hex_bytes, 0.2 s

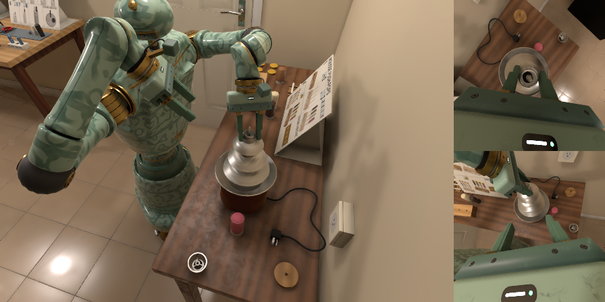R -89 376 484, 62 78 5, 9 -1 -100, 65. L 63 483 492, 5 89 -45, -99 -1 -12, 39. Base. Camera 792, 0 74 67, 100 0 0

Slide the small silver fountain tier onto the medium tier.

80080080080080080068A7DD7F8836800800800BCF800800800
